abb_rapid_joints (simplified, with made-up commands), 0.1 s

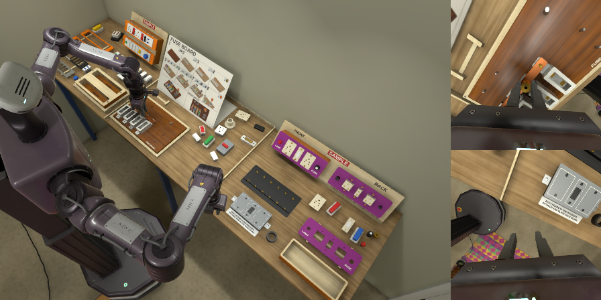R joints 108 69 -120 110 -75 2 85, 423 -338 133, 0 1 -100, 71 -71 0, 37. L joints 93 61 -116 103 -66 -4 -92, 437 313 60, 0 0 -100, -68 -73 0, 19. Torso joints 810. Base. Camera 215 -730 1270, 30 44 -85, 83 -56 0
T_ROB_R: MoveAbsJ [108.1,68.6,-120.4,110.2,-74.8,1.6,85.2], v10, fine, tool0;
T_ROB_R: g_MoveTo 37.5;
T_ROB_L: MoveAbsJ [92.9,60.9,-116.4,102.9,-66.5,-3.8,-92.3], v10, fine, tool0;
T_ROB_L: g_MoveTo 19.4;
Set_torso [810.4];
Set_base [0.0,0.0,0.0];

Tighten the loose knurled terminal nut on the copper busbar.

T_ROB_L: MoveAbsJ [93.4,60.8,-117.0,102.9,-66.1,-3.6,-101.2], v30, fine, tool0;
T_ROB_L: g_MoveTo 0.3;
Set_base [-0.1,0.0,0.0];
